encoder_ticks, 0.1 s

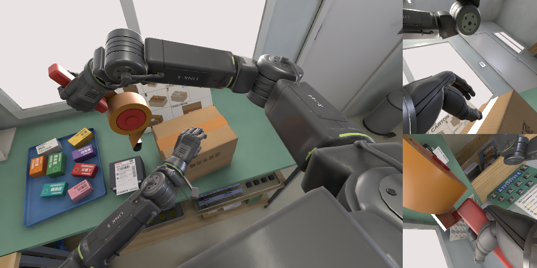R joints 75 25 -70 106 -119 54 93, 563 70 1267, 89 35 -29, -45 70 -56, 0, tips -21 13 97, 14 24 73, 5 24 67, -7 19 63, -15 22 66. L joints 25 13 -69 101 -36 -19 64, 428 -184 1079, 46 -64 -61, -37 49 -79, 28, tips 11 -12 106, 18 -53 106, 4 -53 105, -10 -54 102, -24 -54 92. Torso joints 911. Base. Head -26 53. Camera 122 -32 1572, 53 -26 -80, -44 -90 0
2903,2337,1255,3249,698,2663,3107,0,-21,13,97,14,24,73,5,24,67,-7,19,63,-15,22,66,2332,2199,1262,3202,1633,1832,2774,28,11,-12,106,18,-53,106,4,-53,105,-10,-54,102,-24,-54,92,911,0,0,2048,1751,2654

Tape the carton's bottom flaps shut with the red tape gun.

2760,2438,1316,3249,859,2431,2958,0,-24,21,94,13,23,72,4,23,63,-8,18,58,-7,21,59,2307,2299,1219,3358,1635,1743,2773,15,12,-25,105,18,-53,106,4,-54,105,-10,-54,102,-24,-55,92,911,0,0,2048,1750,2654
